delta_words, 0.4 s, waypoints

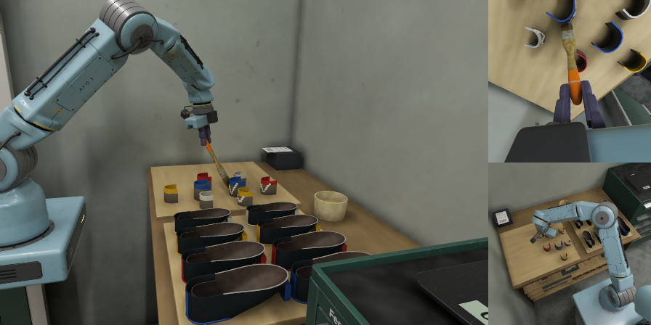R -114 238 1072, 14 99 2, -45 8 -89, 16. Camera 416, 1 28 96, 100 -3 0

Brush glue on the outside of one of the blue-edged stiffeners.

R right 26 up 24 away 28 tipaway 3 cw 23 tipright 2 close 16
